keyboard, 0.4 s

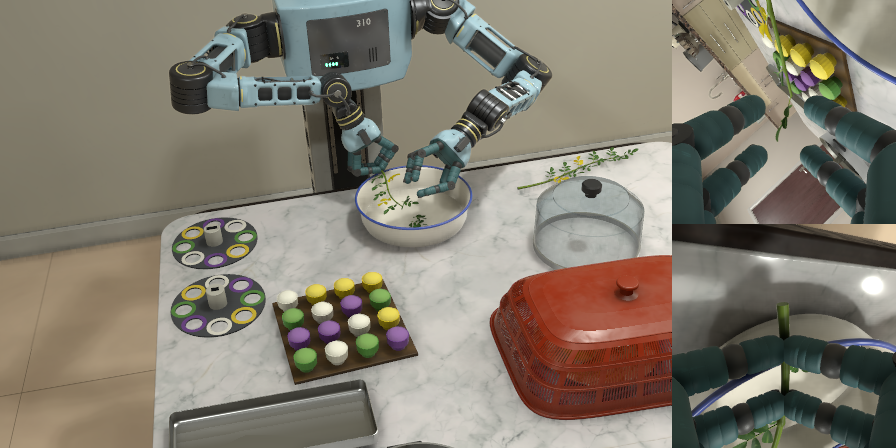R 17 964 1594, 39 91 -12, 87 -33 36, 0, tips 19 -6 109, 19 6 109, -19 6 109, -19 -6 109. L 90 877 1394, -70 37 -61, 62 74 -26, 22, tips 19 20 131, 19 -19 131, -19 -19 131, -19 19 131. Base. Camera 1786, -5 57 82, 100 9 0

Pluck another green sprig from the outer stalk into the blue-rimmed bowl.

R> d1 f5 s1 L> a23 f15 s21 x1
